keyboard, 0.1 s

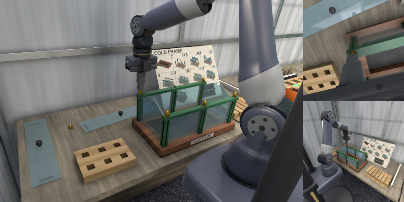R -24 318 732, -1 100 1, 85 0 52, 0. Base. Camera 504, 3 46 89, 100 -6 0

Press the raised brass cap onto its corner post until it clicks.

> a1 r7
